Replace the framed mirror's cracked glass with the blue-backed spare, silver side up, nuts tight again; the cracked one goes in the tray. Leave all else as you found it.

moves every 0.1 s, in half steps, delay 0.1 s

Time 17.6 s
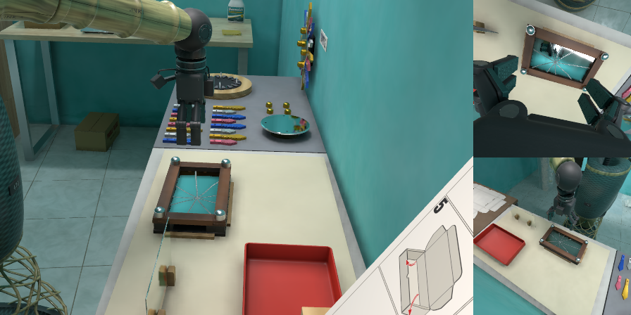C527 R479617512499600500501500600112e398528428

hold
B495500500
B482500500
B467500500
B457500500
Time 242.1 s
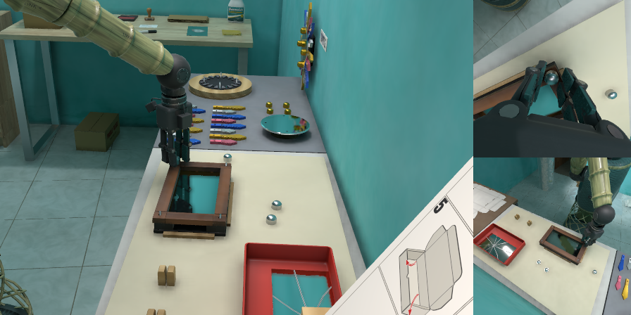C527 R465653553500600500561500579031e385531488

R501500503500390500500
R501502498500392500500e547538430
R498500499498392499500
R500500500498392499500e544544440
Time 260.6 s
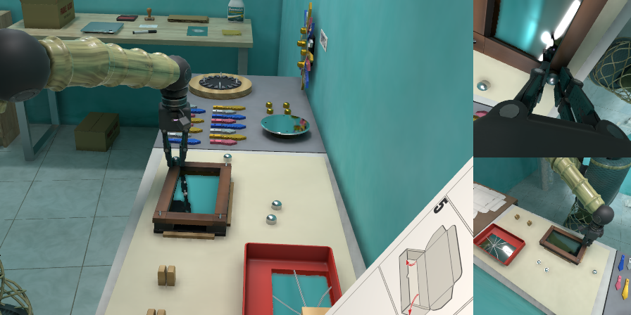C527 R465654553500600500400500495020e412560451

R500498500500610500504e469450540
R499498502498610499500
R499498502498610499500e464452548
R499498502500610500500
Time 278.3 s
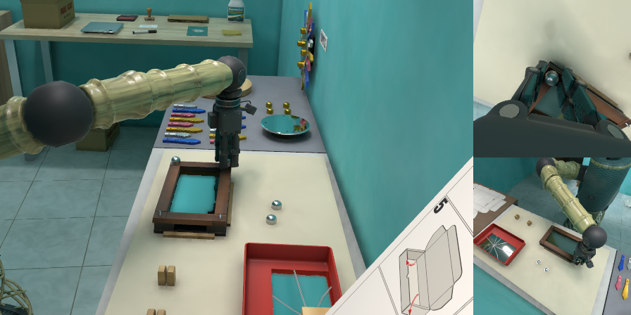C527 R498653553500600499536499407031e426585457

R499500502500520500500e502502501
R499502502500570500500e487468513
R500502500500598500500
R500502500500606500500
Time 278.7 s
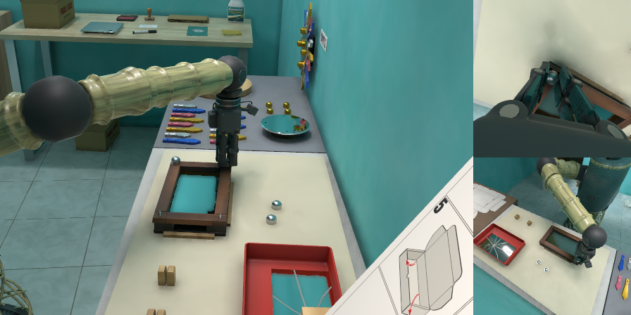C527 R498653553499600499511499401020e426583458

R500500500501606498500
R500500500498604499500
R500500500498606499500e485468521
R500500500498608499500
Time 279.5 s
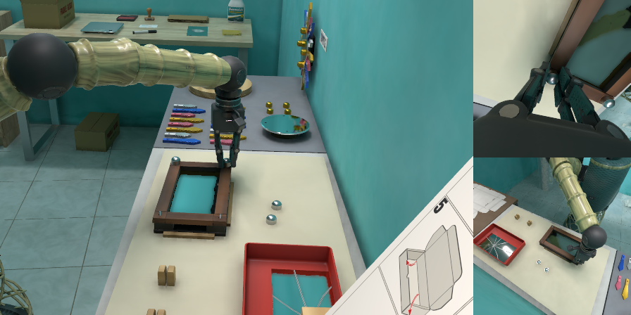C527 R498653553499600499400499496020e418567467

R500500500498610499500e478466536
R499500502498608499500
R499500502498610499500
R499500502498610499500e474472543
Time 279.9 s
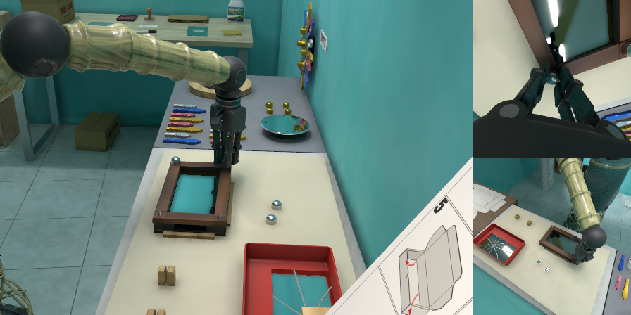C527 R498653553499600500423499564020e413560475

R499500502498606499500
R500500500500598500500
R500500500498590499500e483482532
R499500502498594499500e484486530
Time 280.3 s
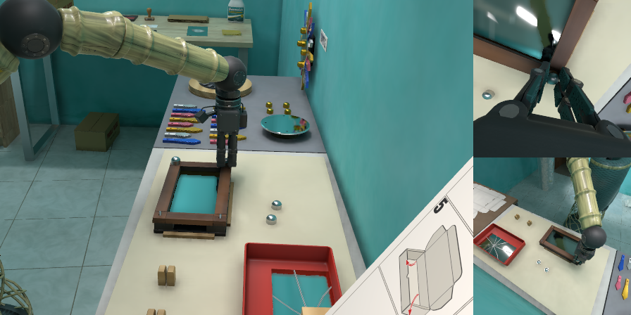C527 R498653553499600500501500600020e408554484

R499500502500602500500
R499500502500608500500
R499500502498610499500e472484558
R499498502498608499500
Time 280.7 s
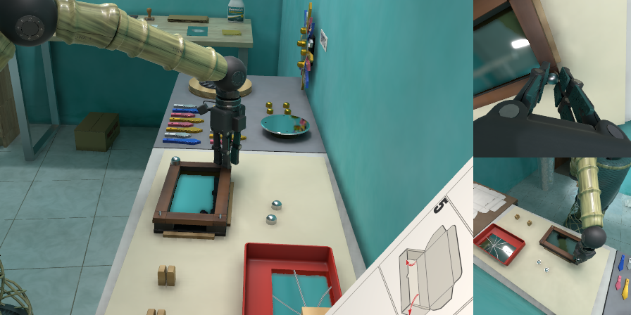C527 R498653552499600500564501577020e404550493

R499498502498608499500
R499498502498602499500e476494551
R499498502498592499500e489498526
R500498500501558498511e502498492
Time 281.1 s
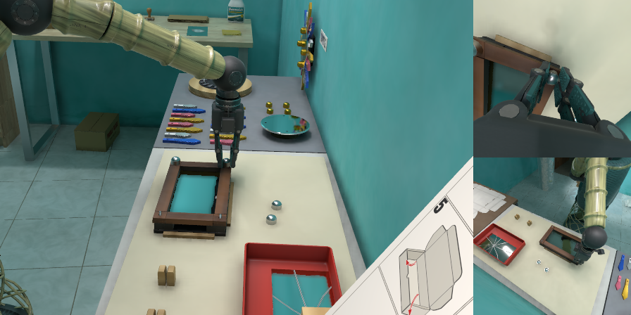C527 R498653553499600499600501498020e398548505

R500498500500480500500
R500500500500416500500e527508444
R500502500500392500500
R501500498500388500500
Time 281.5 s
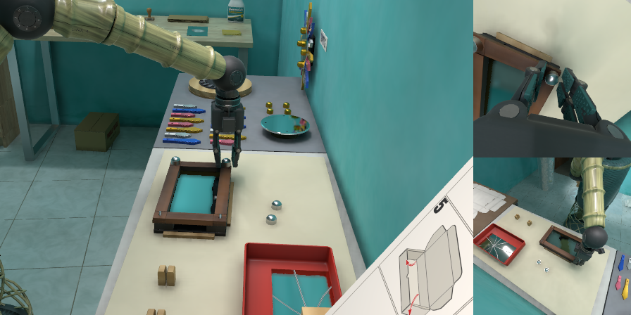C527 R498653553500600499598501522031e401549500

R500498500500390500500e531518441
R500500500499392502500
R501500498501392503500
R499500502502390501500e529528448
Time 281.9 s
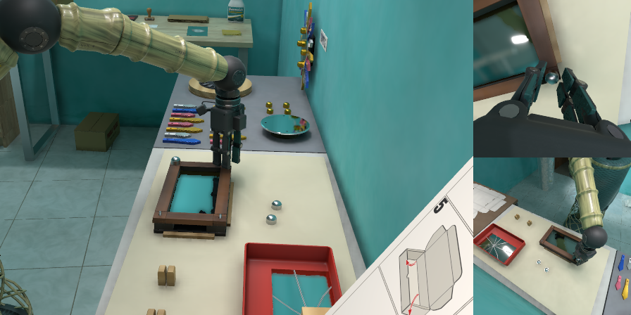C527 R498653553499600499549501587031e407552487

R499500502500390500500
R500500500500392500500e525530455
R500500500499392502500
R501500498499392502500
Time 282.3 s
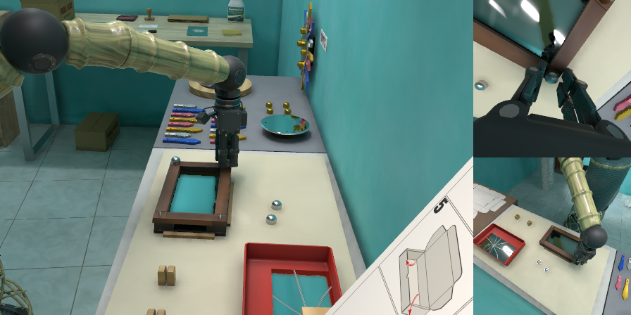C527 R498653553500600499468501595031e412558477

R500502500500390500500e524534461
R499500502502392501500
R498502499501392503500
R500500500500392500500e519534472
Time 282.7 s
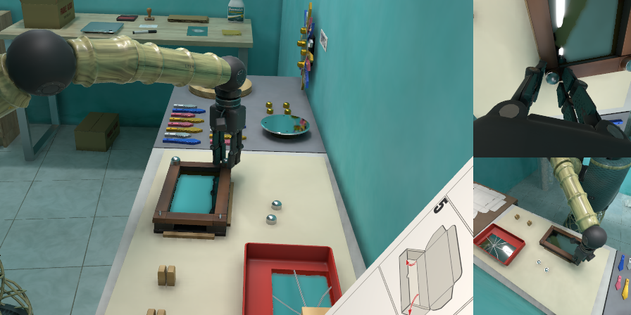C527 R498653553499600499408500539031e417566469

R499500502500390500500
R498500499500392500500e519534476
R499500502500394500500
R500500500499396502500e516534482
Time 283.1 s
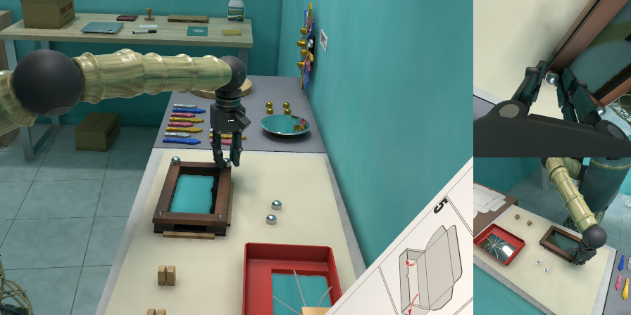C527 R498653553500600499409499458031e421573463

R500500500499396502500
R500502500500396500500
R499500502500396500500e512532484
R499500502500396500500
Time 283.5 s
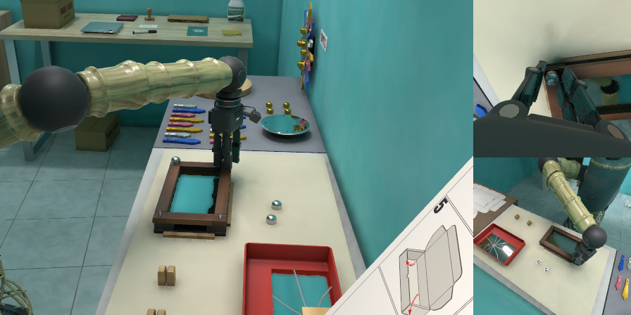C527 R498653553500600499467499406031e424579459

R501502498501396503500
R500500500499402502500e511528490
R499498502500436500500
R500502500500476500500
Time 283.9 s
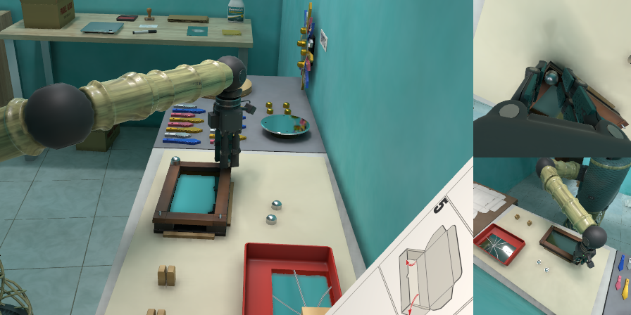C527 R498653553500600499539499408031e427586457

hold
R499498502
R499498502500506500486
R499500502500540500500e492478509
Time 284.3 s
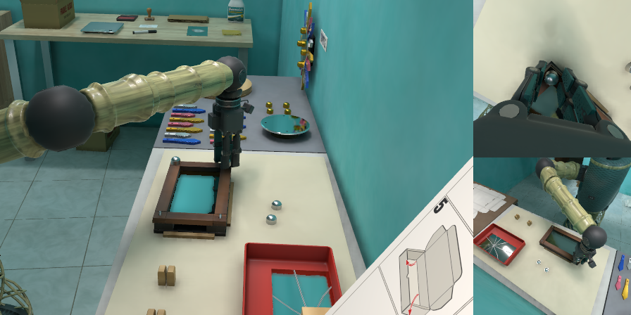C527 R498653553500600499543499410031e427587456

R499500502500580500500e481452519
R500500500500602500500
R500498500500606500500
R500498500498606499500e485468517
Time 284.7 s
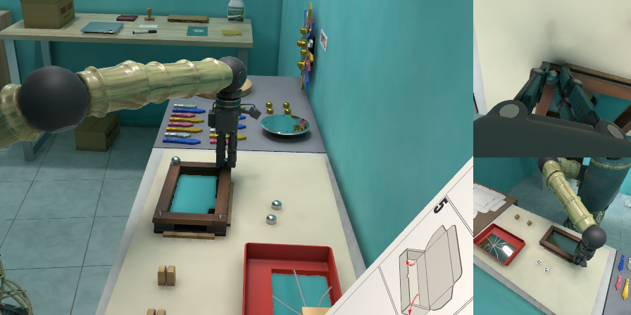C527 R498653553499600500484500401021e424579459

R500498500498602499500
R500498500498606499500
R500498500498608499500e481466524
R500498500498608499500
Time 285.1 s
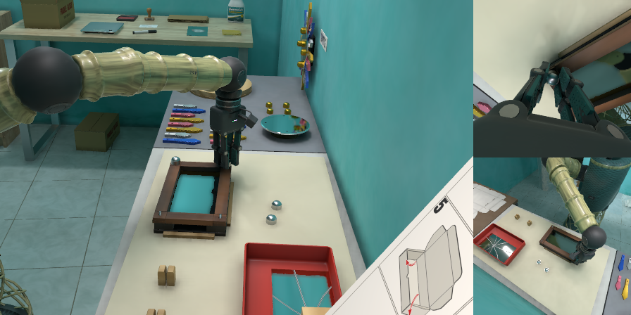C527 R498653553499600500417499444021e421572464

R500498500499608497500e482468526
R500498500499608497500
R500498500498610499500
R500498500498610499500e477466538
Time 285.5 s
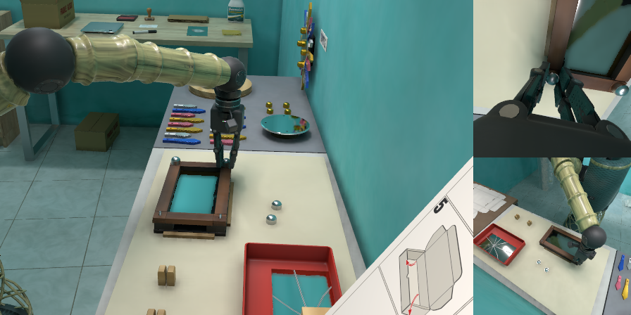C527 R498653553499600500403499523021e417565469

R499498502498610499500
R500498500500610500500
R499498502498608499500e477470542
R500498500498610499500
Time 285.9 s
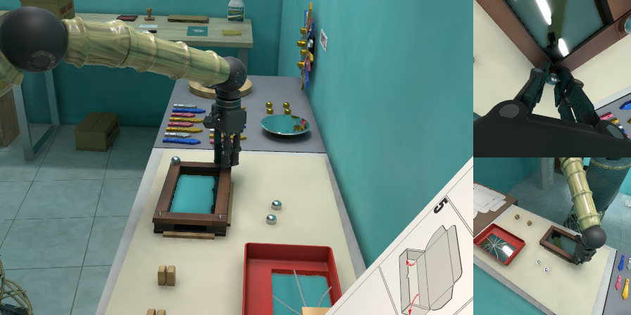C527 R498653553499600500453500588021e412558478

R499498502498608499500
R500498500498604499500e479482539
R499498502498594499500
R500498500501592498500e480486537
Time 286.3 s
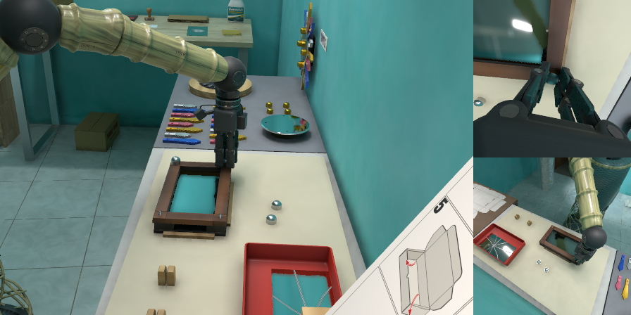C527 R498653553499600499522501598021e407553487

R499498502501598498500
R499498502498604499500
R499498502498608499500e474486559
R499498502498608499500
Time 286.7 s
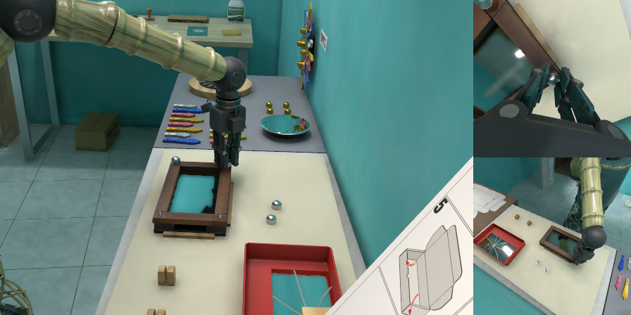C527 R498653553499600500582501557021e402549497

R499498502501600498500
R499498502500590500510e490498520
R499498502498536499500e510502476
R501498498498454499500
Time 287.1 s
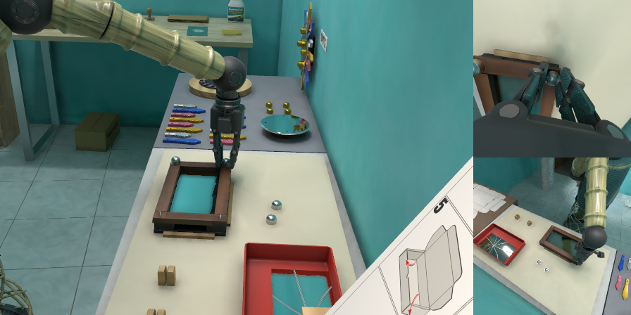C527 R498653553499600499598501481030e398548506

R501500498500404500500
R500500500500392500500e530514439
R500500500499390502500
R499500497501390503500
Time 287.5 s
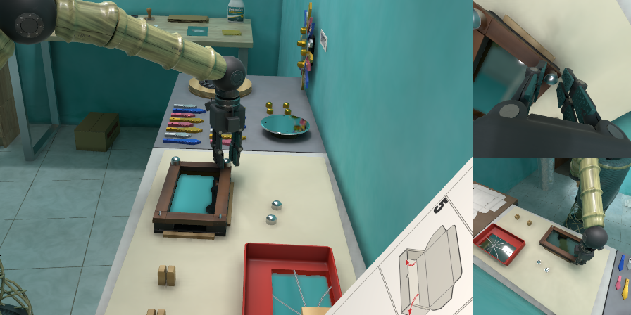C527 R498653553500600499592500538031e403550495

R500500500502390501500
R500500500500390500500e529524445
R500500500500390500500
R500502500499392502500
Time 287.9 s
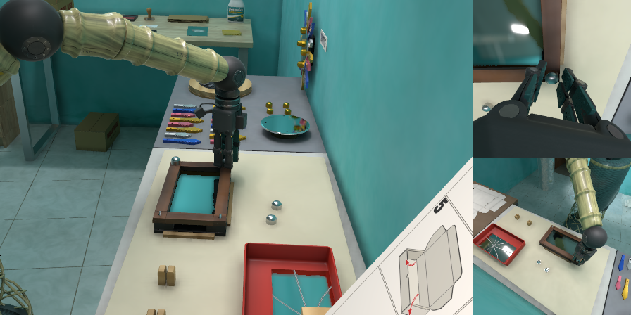C527 R498653553500600499523501597031e409554483

R499500502499390502500e526532457
R499500502500390500500
R501500498502392501500
R500500500501390503500e523536462
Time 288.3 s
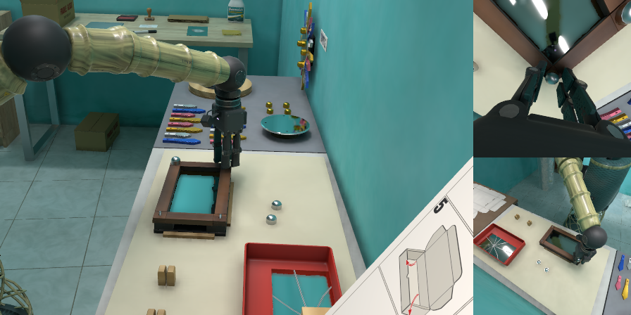C527 R498653553500600499452501588031e414561474

R500500500499392502500
R500502500500392500500e519534469
R497500501500392500500
R500500500500392500500e518534474
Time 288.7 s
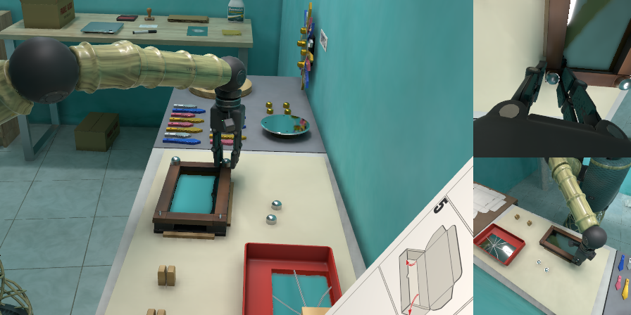C527 R498653553500600499401500513031e419568466

R500500500500392500500
R500502500499396502500e516534482
R499500502499394502500
R500500500500396500500e513532482
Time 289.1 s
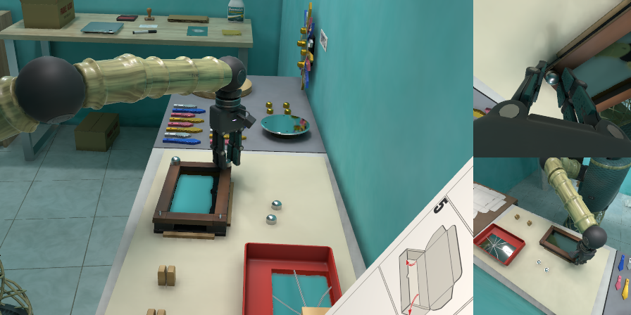C527 R498653553500600499417499444031e423576461

R500498500502396501500
R498500499499398502500
R500500500500396500500e513528487
R499500502500394500500
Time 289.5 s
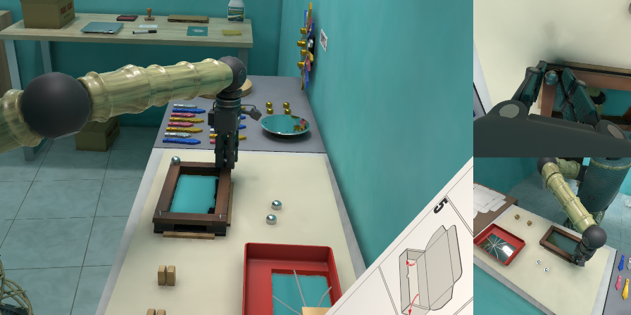C527 R498653553500600499492499400031e425581458

R500502500500410500500e510524492
R499502502499448502500
R499500502500498500487
R499498502500552500500e488468512
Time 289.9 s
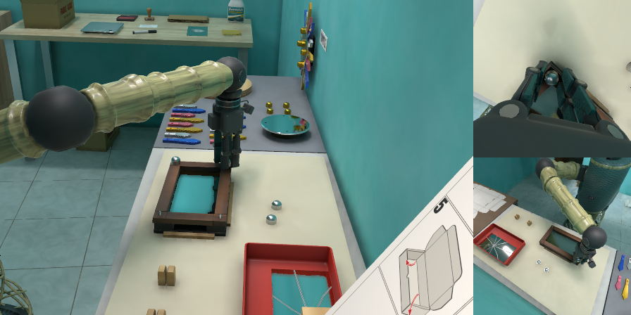C527 R498653553499600499542499409030e427587456

R498498499500590500500e480450521
R500498500500602500500
R500498500501604498500
R500498500499604497500e485466517
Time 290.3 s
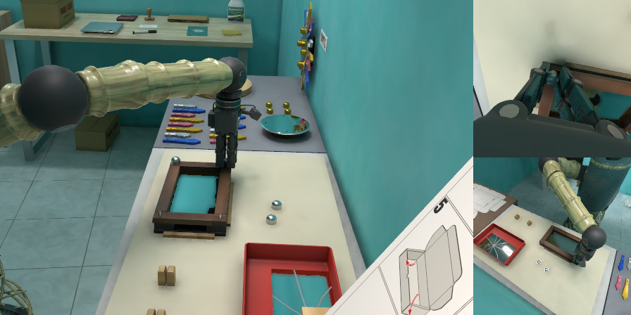C527 R498654553499600500488499401020e424579460

R500498500498606499500
R500498500500606500500e487468522
R500498500500608500500
R500498500498608499500e482468526
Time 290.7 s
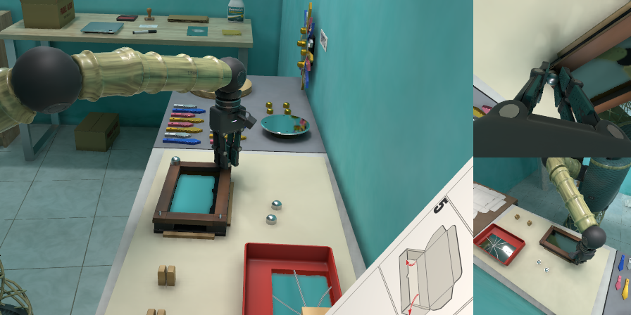C527 R498654553499600500414499449020e421572463

R500498500498608499500
R500498500498610499500
R500498500498610499500e479466534
R500498500498610499500
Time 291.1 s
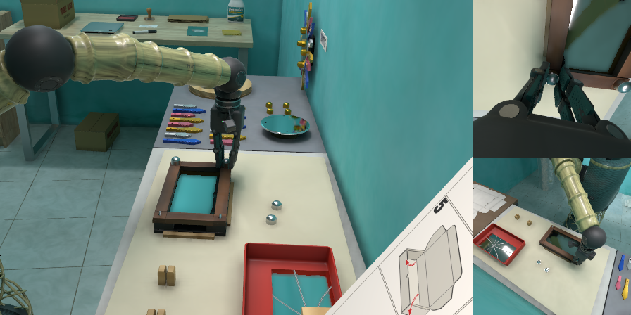C527 R498654553499600499404499529020e416564470

R500498500500610500500
R499496502498610499500e476470539
R499496502498610499500
R500496500499610497500
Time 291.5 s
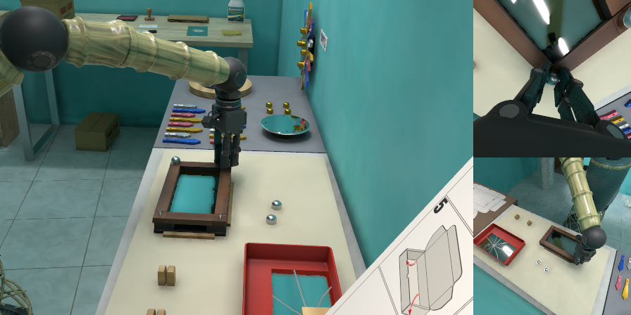C527 R498654553499600499458500591020e412558478

R500496500499608497500e475474545
R500496500500600500500e482484534
R500496500500592500500
R499496502498592499500e480484541
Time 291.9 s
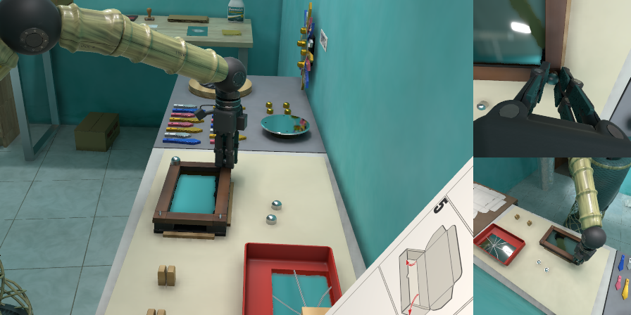C527 R498654553499600500535500594020e407553487

R499496502498600499500
R499498502500606500500
R499496502498610499500
R499496502498606499500e472492558
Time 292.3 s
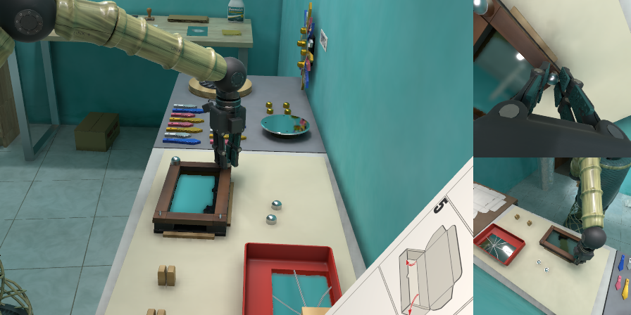C527 R498654553499600500591501542020e402549497

R499496502499596497500e480494541
R500496500501586498500e488496523
R500496500500554500500e497500510
hold
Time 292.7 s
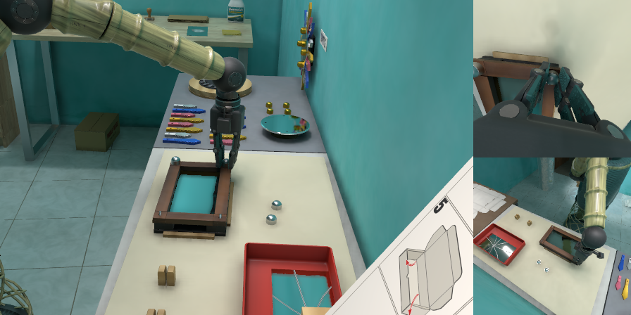C527 R498654553499600500597501475020e397548507

R499496502498502499500
hold
hold
R499498502502454501511
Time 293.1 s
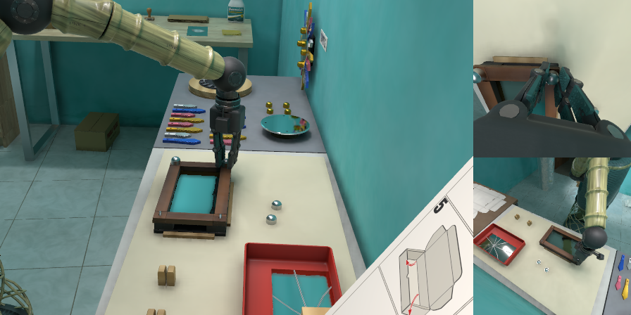C527 R498654553499600499596500471020e397548508

R499498502502406501500e526504441
R501500498500392500500
R501502498500390500500
R499500502499390502500e530518439
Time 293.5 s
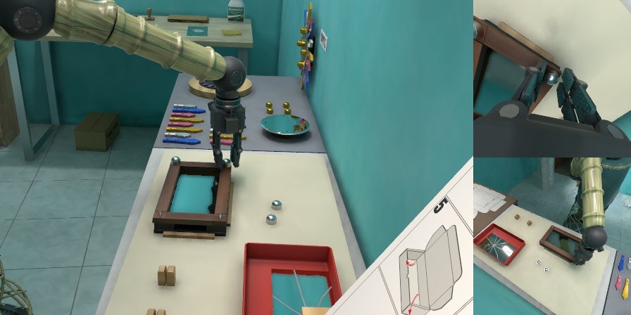C527 R498654553500600499593500536031e401549499

R498500499499390502500
R501500498502392501500
R500500500502392501500
R500500500499390502500e528528449
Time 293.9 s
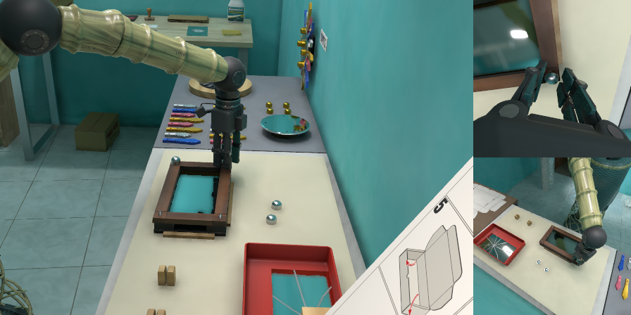C527 R498653553500600499535501594031e407553486

R500502500499392502500
R500500500500392500500
R497498501500390500500e523532458
R498498499499390502500
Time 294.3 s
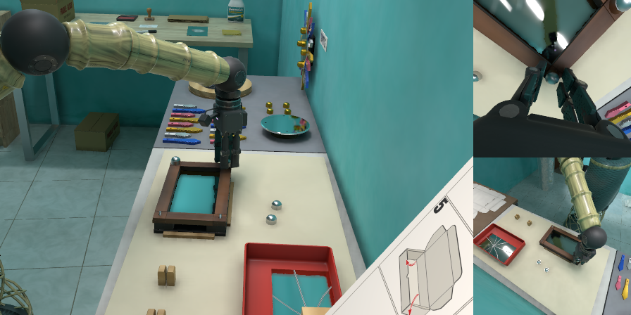C527 R498653553500600499454501589031e413559476

R501502498501390503500
R500502500502392501500e523536465
R499500502500392500500
R500500500500390500500e521536473
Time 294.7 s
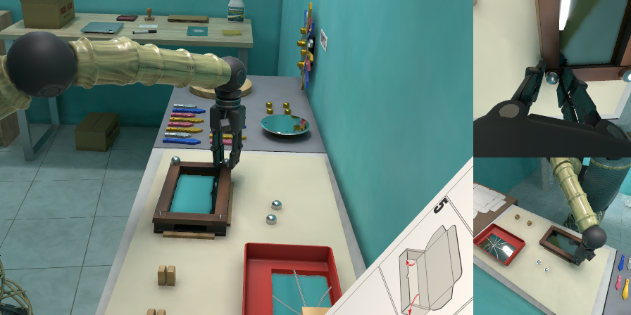C527 R498653552499600499403500526031e418566468

R499500502500390500500
R500502500500394500500e518534478
R500500500499396502500
R500500500499396502500e516532482
